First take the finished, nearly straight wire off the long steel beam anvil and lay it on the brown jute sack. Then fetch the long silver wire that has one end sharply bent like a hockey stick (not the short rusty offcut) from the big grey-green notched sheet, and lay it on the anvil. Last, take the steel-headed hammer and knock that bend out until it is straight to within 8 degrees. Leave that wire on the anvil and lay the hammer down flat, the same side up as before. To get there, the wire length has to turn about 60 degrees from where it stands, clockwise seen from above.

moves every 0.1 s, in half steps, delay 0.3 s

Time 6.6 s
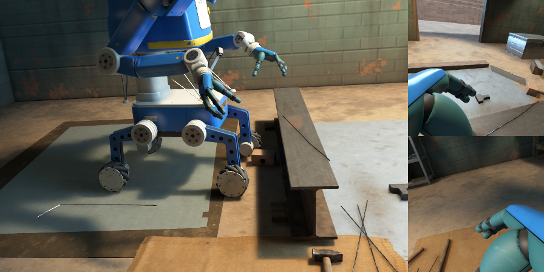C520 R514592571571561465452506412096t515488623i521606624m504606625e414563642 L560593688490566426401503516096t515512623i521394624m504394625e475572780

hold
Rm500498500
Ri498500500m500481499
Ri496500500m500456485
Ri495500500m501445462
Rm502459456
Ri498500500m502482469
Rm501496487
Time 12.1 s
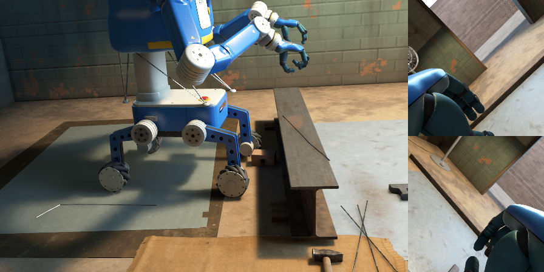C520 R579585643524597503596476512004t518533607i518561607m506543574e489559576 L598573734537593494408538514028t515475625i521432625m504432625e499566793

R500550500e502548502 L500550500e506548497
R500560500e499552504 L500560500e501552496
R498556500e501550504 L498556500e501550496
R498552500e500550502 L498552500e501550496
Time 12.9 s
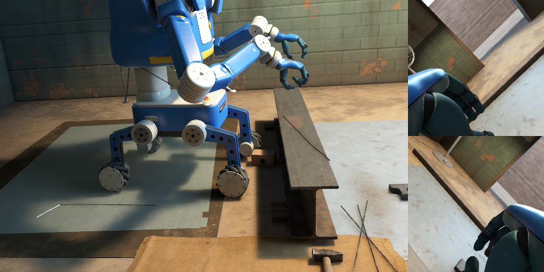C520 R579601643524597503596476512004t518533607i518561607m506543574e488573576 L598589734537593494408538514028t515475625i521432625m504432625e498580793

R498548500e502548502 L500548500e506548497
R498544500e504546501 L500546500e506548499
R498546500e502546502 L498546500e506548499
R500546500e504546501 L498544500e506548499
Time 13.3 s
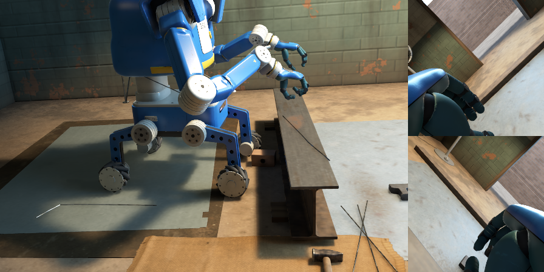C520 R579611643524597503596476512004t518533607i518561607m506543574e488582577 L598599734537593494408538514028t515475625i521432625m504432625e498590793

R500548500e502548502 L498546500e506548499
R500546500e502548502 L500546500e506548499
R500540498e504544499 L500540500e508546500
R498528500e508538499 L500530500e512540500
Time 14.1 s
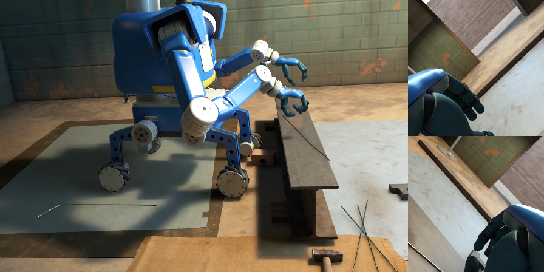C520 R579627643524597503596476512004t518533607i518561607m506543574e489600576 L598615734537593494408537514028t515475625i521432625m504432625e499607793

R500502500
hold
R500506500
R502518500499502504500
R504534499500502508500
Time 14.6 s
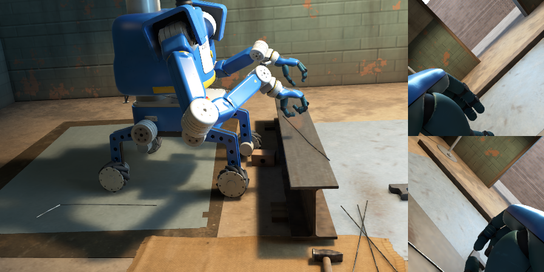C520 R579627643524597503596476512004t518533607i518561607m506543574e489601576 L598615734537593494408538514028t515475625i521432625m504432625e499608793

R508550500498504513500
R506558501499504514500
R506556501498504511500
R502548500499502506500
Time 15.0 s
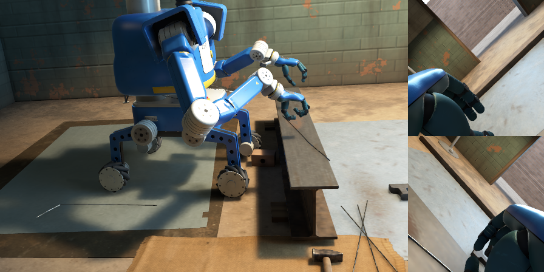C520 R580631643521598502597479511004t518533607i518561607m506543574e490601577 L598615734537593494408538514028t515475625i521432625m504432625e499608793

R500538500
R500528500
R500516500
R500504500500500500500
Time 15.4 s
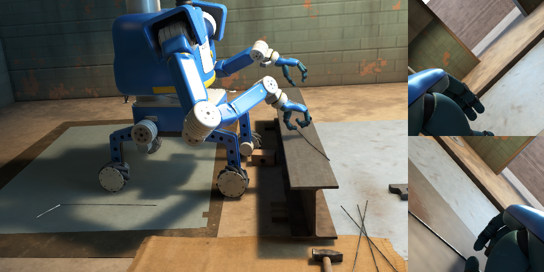C520 R581641643514599501599486509004t518533607i518561607m506543574e491604580 L598615734537593494408538514028t515475625i521432625m504432625e499608793

hold
hold
hold
R500502500
R500506500
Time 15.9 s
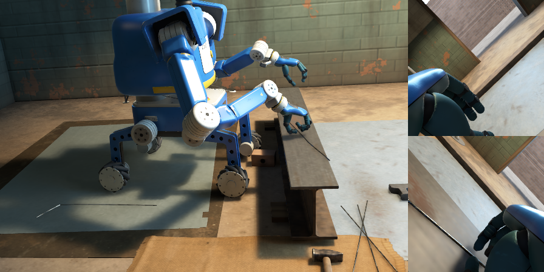C520 R581644643514599501599486509004t518533607i518561607m506543574e490605581 L598615734537593494408538514028t515475625i521432625m504432625e499608793

R498508500
R498508500
R500508500
R500510500
R498508500
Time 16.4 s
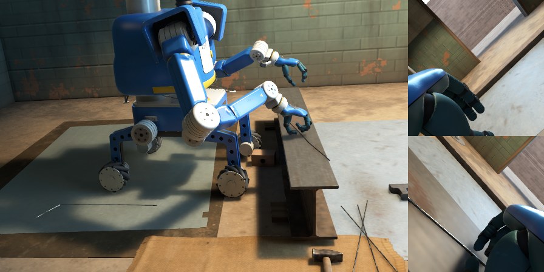C520 R581645643514599501599486509004t518533607i518561607m506543574e490605581 L598615734537593494408538514028t515475625i521432625m504432625e499608793

R498508500
R500508500
R500508500
R498510500
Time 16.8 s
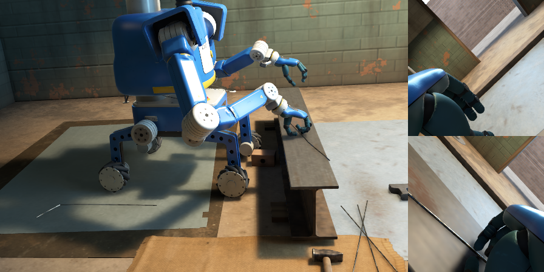C520 R581646643514599501599486509004t518533607i518561607m506543574e489606582 L598615734537593494408538514028t515475625i521432625m504432625e499608793

R498500500i499501501
hold
R500500500t500499501i499501502
hold
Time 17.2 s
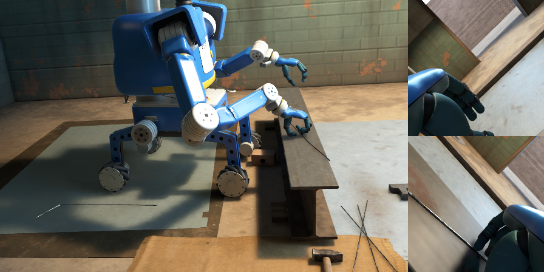C520 R581647643514599501599486509003t518533606i519560607m506543574e489606582 L598615734537593494408538514028t515475625i521432625m504432625e499608793

hold
hold
Ri499502501
R500504500
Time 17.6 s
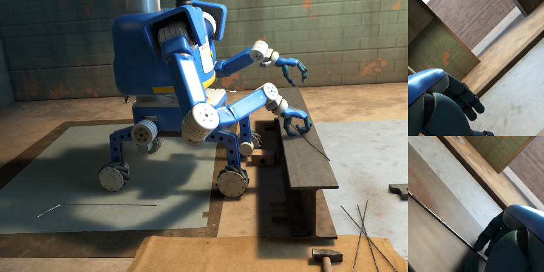C520 R581647643514599501599486509004t518533607i518560608m506543574e489606582 L598615734537593494408538514028t515475625i521432625m504432625e499608793

R500506500
hold
hold
hold
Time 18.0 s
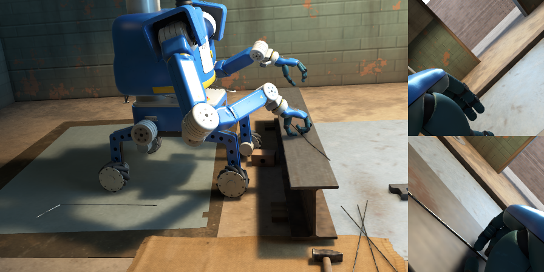C520 R581647643514599501599486509004t518533607i518561608m506543574e489606582 L598615734537593494408538514028t515475625i521432625m504432625e499608793

R500508500t500500499
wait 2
R498506500
Rt500500501i499503503
Rt500504501i500498502
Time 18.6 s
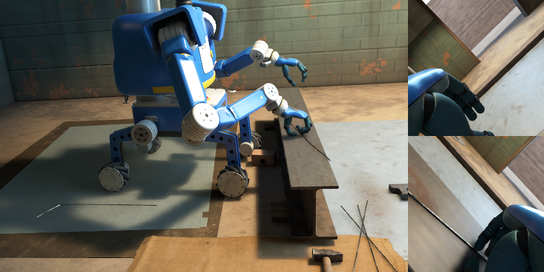C520 R581647643514599501599486509004t518533606i518560607m506543574e489606582 L598615734537593494408538514028t515475625i521432625m504432625e499608793

Ri500496501
Rt500504500i501496501
Ri501495501
Rt500502500i500496501
Ri500496501
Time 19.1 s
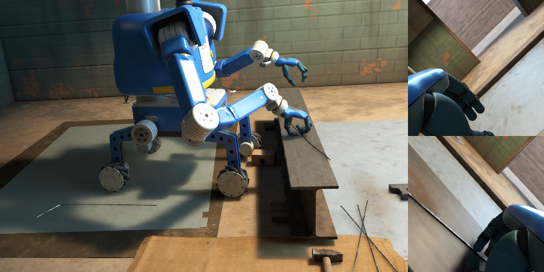C520 R581647643514599501599486509000t518536607i518558607m506543574e489606582 L598615734537593494408538514028t515475625i521432625m504432625e499608793

Rt500502500i500496500
Rt500504500
Rt500504500
Rt500500499i500500501
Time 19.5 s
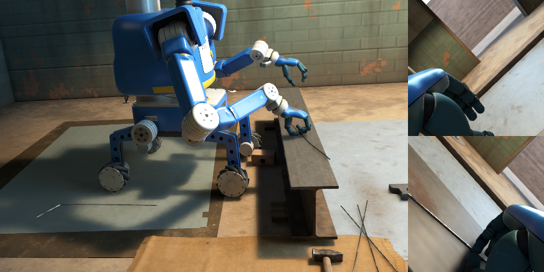C520 R581647643514599501599486509000t518538607i519553607m506543574e489606582 L598615734537593494408538514028t515475625i521432625m504432625e499608793

R498508498t500502498i500498500m500500498
Rm500500497
Rm500500497
Rm500500497
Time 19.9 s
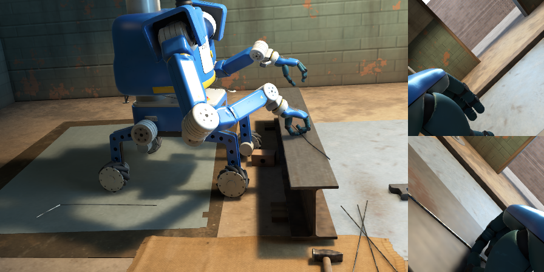C520 R581647643514599501599486509000t518539607i519552607m506543574e489606582 L598615734537593494408538514028t515475625i521432625m504432625e499608793

Rm500500497
hold
R496500499
R496492499m500500499
R502486500t500500499i500501500m500500501
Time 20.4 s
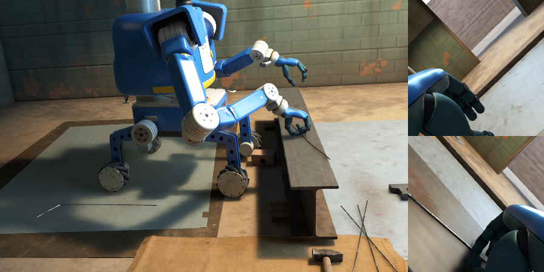C520 R581647643514599501599486509000t518540606i519551607m506544570e489606582 L598615734537593494408538514028t515475625i521432625m504432625e499608793

R508484500t500496500i499506500m500500502
R508490500t500493501i499510500m500501504
Rt500493501
Rt500495500m500500502
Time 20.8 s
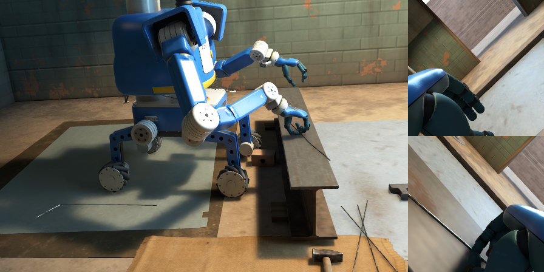C520 R581645643514599501599486509000t518540606i519552607m507544569e489606582 L598615734537593494408538514028t515475625i521432625m504432625e499608793

Rm500500502
hold
Rm500500501
R498506500
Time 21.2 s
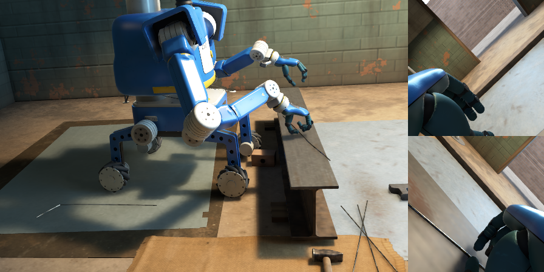C520 R582644643514599501599486509005t517533607i518561607m507544573e491605582 L598615734537593494408538514028t515475625i521432625m504432625e499608793

R498512500500498500500
R498518500
R500516500
hold
R500504500
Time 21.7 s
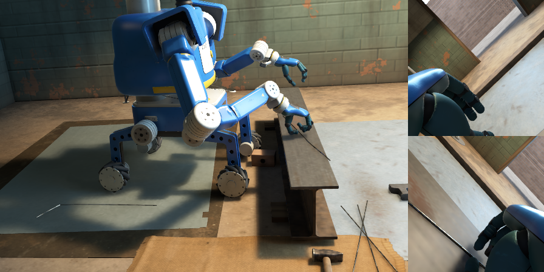C520 R582645643514599501599486510006t517532606i518562608m507544574e490605582 L598615734537593494408538514028t515475625i521432625m504432625e499608793

hold
hold
Rt500500501
R500506500
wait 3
Rt501499502
R500508498
hold
hold
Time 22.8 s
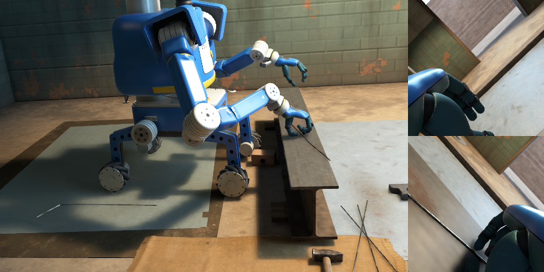C520 R582647643514599501599486510005t517532606i518562608m507544574e490606582 L598615734537593494408538514028t515475625i521432625m504432625e499608793

Rt500504501i500495500
R498506500
Ri500495500
Rt500502501i500501500
Ri500501500
Rt500499500
Ri500497499
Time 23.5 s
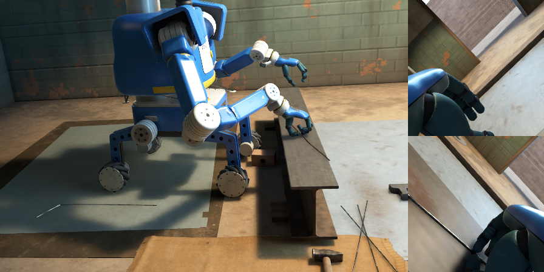C520 R582647643514599501599486510000t517536606i518557608m507544574e490606582 L598615734537593494408538514028t515475625i521432625m504432625e499608793

Rt501500499i501494498m500500497
Rt501503498i501492497
Rt501504498i501493497m500500497
Rt501505499m500500497
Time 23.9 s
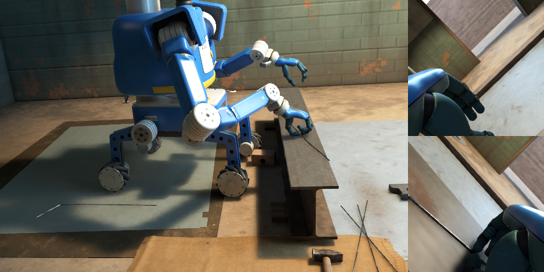C520 R582647643514599501599486510000t517537605i519557607m507544574e490606582 L598615734537593494408538514028t515475625i521432625m504432625e499608793

R500504498i501495498m500500497
R500506498t501505498m500500497
Rm500500497
Rt501506498i501494497m500500497
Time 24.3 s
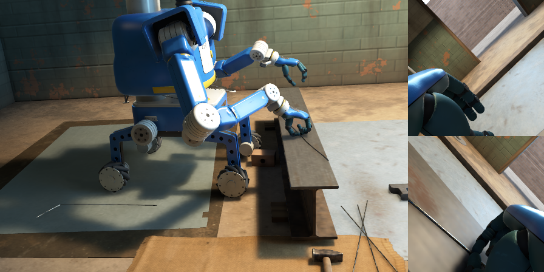C520 R582647643514599501599486510000t518538605i519553607m507544570e490606582 L598615734537593494408538514028t515475625i521432625m504432625e499608793

R500508500
Rm500500497
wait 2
R500496498
R498486498
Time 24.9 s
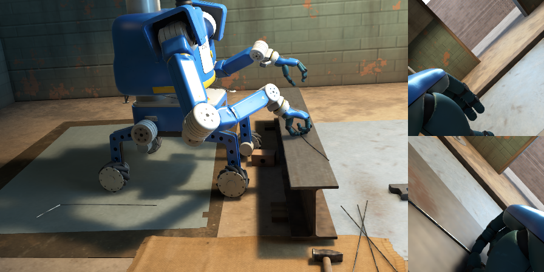C520 R582647643514599501598486510000t518538605i519553607m507544564e490606582 L598615734537593494408538514028t515475625i521432625m504432625e499608793

R495474495
R492462489499502496500
R481444477500506492500t500507496i501494497m500501499
R471428467500510490500
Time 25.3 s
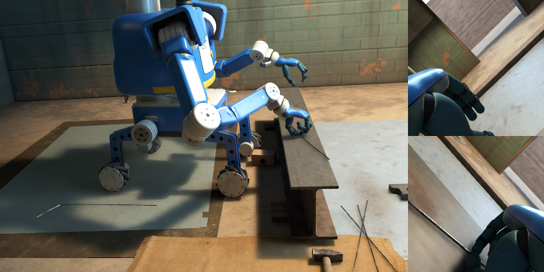C520 R582646643513599501599486510000t518538606i519553607m507544563e490606582 L598615734537593494408537514028t515475625i521432625m504432625e499608793

R464418460500510488500
R466422460500510488500
R471436465500508490500
R479454475500506492500e482480479
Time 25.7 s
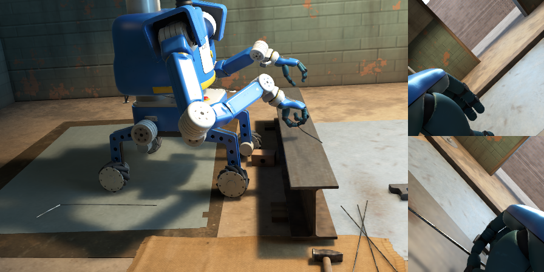C520 R578634638519598501598481506000t518538606i519552607m507545562e487603578 L598615734537593494408538514028t515475625i521432625m504432625e499608793

R490476488e493486487
hold
hold
hold
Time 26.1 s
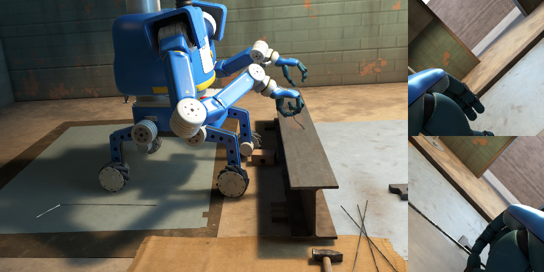C520 R573623632525597500597475501000t518538606i519552607m507545562e480599573 L598615734537593494408538514028t515475625i521432625m504432625e499608793

R489500486500504500500
R478500468500508500500
R458502441500514498500
R446504421500520498500
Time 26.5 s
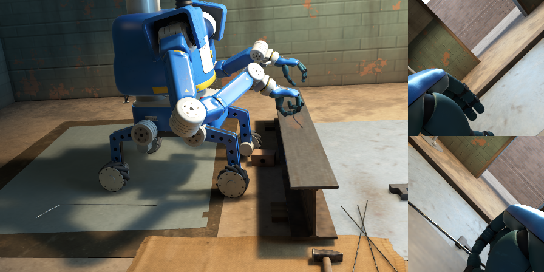C520 R573622632525597500597475501000t518538606i519552607m507545562e480598572 L598615734537593494408538514028t515475625i521432625m504432625e499608793

R435504406500524498500
R432502401500524498500e395436473
R430502399498524498500e398424477
R430502399498524498500
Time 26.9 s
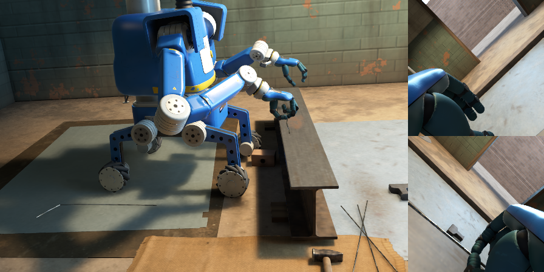C520 R565623619526597497596474491000t518538606i519552607m507545562e469594568 L598615734537593494408538514028t515475625i521432625m504432625e499608793

R430504399498524498500
R432504399498524498500
R432502399498524498500
R430502399498524498500
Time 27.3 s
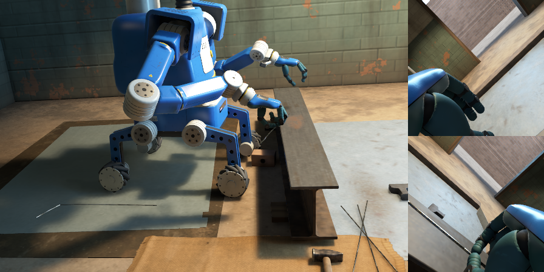C520 R552623599526596493593473476000t518538606i519552607m507545562e448580564 L598615734537593494408538514028t515475625i521432625m504432625e499608793

R428504398498526498500e424448529
R430504399500526498500
R430504397498526498500
R430502399498524498500
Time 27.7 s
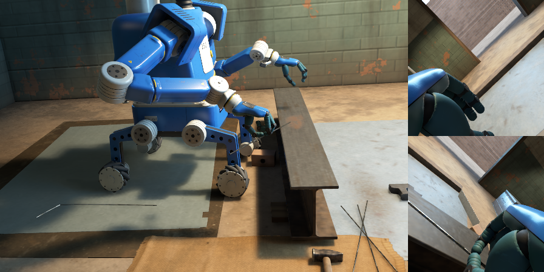C520 R539623579526596488588472462000t518538606i519552607m507545562e429566566 L598615734537593494408538514028t515475625i521432625m504432625e499608793

R430506399498524500500
R430508399500524500500e465480529
R430518401500524500500e474488523
R431526403500522500500e481498520
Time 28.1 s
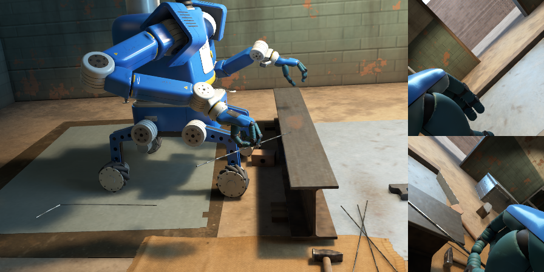C520 R526624559524596483580471448000t518538606i519552607m507545562e416559574 L598615734537593494408538514028t515475625i521432625m504432625e499608793

R432540407500522500500e488508514
R432548411500520502500e496514509
R436562419503516504500e501522504
R438568422503514504500e508528499
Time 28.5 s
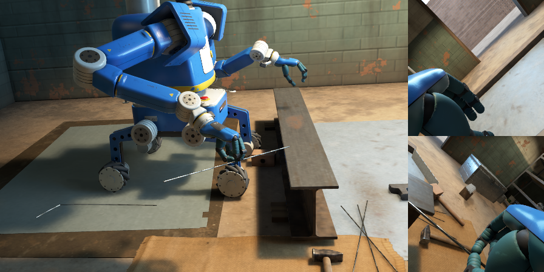C520 R512628540521596481571471436000t518538606i519552607m507545562e409556580 L598615734537593494408538514028t515475625i521432625m504432625e499608793

R440574428503514504500t501508495e513532495
R440576428503514504500
R440580428505512503500
R442582430505512503500
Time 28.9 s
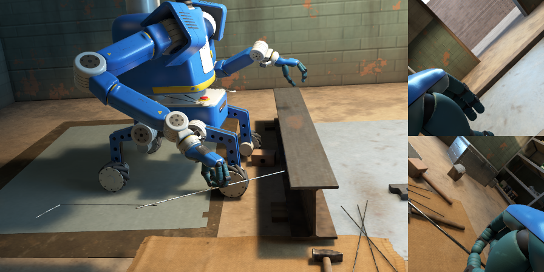C520 R500640524517596480564474428000t518538606i519552607m507545562e409560581 L598615734537593494408538514028t515475625i521432625m504432625e499608793

R447586437505512505500
R452594442505510505500
R468602459505506507500
R479608475507504507500
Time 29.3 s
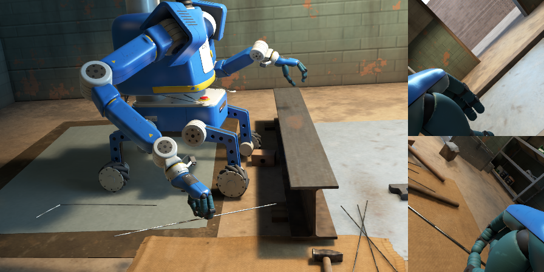C520 R488656510514597482559478422000t518539606i519552607m507545562e413567580 L598615734537593494408538514028t515475625i521432625m504432625e499608793

R492602489507504507500
R497586494505502505500
R500568498
R500558500
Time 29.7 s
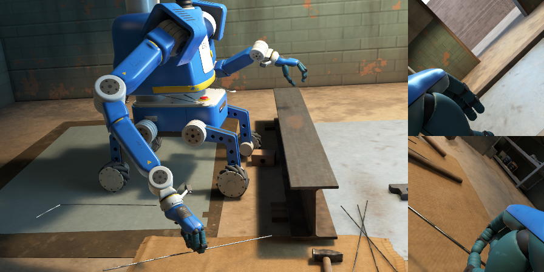C520 R482677502509599486556484419000t518539606i519552607m507545562e422578576 L598615734537593494408538514028t515475625i521432625m504432625e499608793

R498550502
R500542502500500500500
R500526500
hold
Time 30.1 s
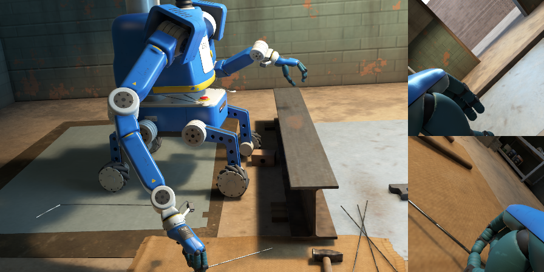C520 R482690502507599488556486418000t518539606i519552607m507545562e431588576 L598615734537593494408538514028t515475625i521432625m504432625e499608793

hold
hold
hold
hold
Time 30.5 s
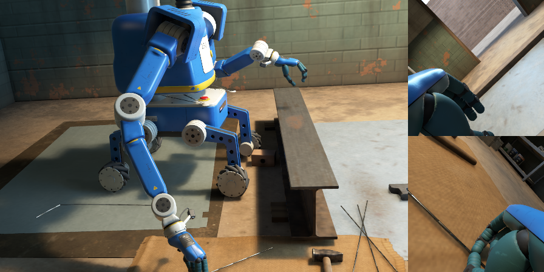C520 R482695502507599488556486418000t518539606i519552607m507545562e436592577 L598615734537593494408538514028t515475625i521432625m504432625e499608793

hold
R498496498
hold
R500498500
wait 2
R500500500
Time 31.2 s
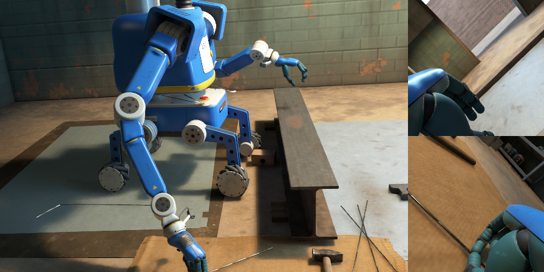C520 R482695502507599488556486418000t518539606i519552607m507545562e435592577 L598615734537593494408538514028t515475625i521432625m504432625e499608793

R500504500
R500506500
R500506500
R498506500
R500506500
R500508502
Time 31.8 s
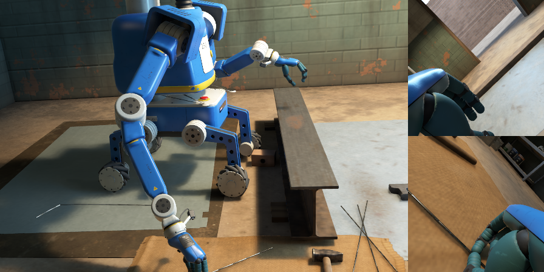C520 R482696502507599488556486418000t518539606i519552607m507545562e436593577 L598615734537593494408538514028t515475625i521432625m504432625e499608793

R500506502t500507497i501493497
R500498500
hold
hold
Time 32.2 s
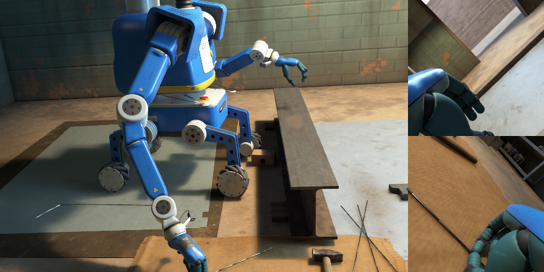C520 R482697502507599488556486418000t518539605i519552607m507545562e437594577 L598615734537593494408538514028t515475625i521432625m504432625e499608793

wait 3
Rt501508496i502493496
R498500502t500505497i501496497m500500502
Rt500500499i500503499m500499507
Rt499494501i497508499m499499508
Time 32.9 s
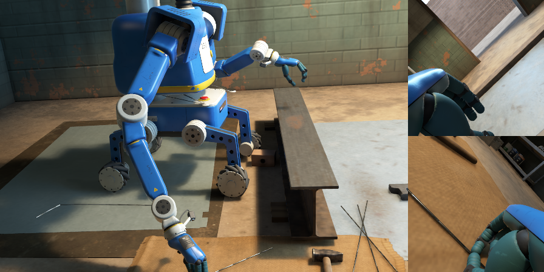C520 R482696502507599488556486418000t518538606i519552608m507545562e437594577 L598615734537593494408538514028t515475625i521432625m504432625e499608793

R500500500t500493502i498509500
Rt500492501m500500506
Rm500500502
Rt500495500m500500502
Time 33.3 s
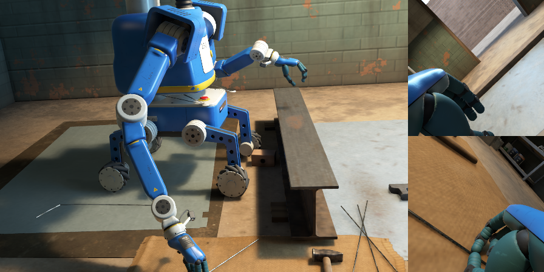C520 R482696502507599488556486418000t518538606i520555607m507544568e437594577 L598615734537593494408538514028t515475625i521432625m504432625e499608793

Rt500496501m500500501
hold
Rt500498500i500499499
Rt500502499i500496498m500500499
Rt501505499i501494498m500500497
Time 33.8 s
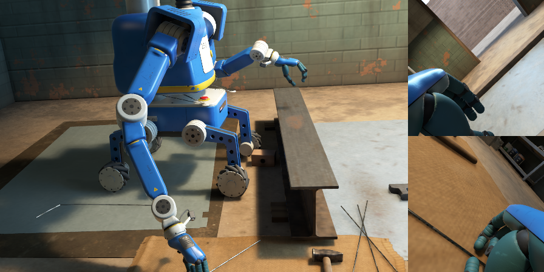C520 R482696502507599488556486418006t518531606i518562608m506544574e437593577 L598615734537593494408538514028t515475625i521432625m504432625e499608793

Rt500500501i500501501m500500501
R502494500i499504501
R502476500t500498502m500500502
R501454504500502500500
R503432514498504498500t500499500
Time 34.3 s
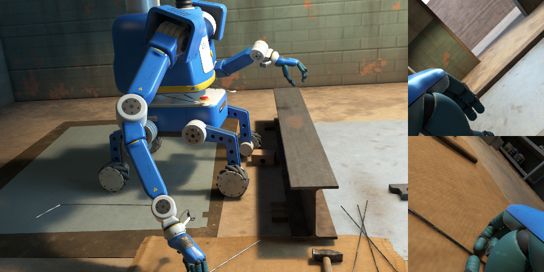C520 R482696502507599488556486418002t518534605i519558607m506544572e437593577 L598615734537593494408538514028t515475625i521432625m504432625e499608793

R507424535498508498500
R513418561495514497500
R517416580493520495500
R519412588491522496500e428506583
